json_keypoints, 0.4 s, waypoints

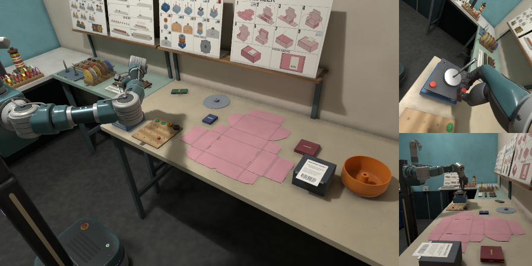R 554 -93 151, 0 0 -100, 13 99 0, 7, tips 15 35 125, 24 55 125, 7 59 125, -10 43 56, -22 42 51. Base. Camera -199 -1174 834, 60 53 -60, 60 -79 -9
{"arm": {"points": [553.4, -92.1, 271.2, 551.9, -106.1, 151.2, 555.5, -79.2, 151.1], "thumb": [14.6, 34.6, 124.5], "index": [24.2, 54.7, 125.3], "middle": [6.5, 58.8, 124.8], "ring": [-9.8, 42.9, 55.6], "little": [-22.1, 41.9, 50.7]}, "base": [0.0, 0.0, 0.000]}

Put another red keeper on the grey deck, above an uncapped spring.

{"arm": {"points": [564.4, -20.0, 262.5, 563.6, -30.2, 142.5, 566.2, -10.3, 142.5], "thumb": [15.6, 45.8, 121.3], "index": [22.9, 50.8, 123.9], "middle": [6.2, 53.1, 122.2], "ring": [-10.0, 41.3, 56.4], "little": [-21.8, 41.9, 50.7]}, "base": [0.0, -0.1, 0.000]}
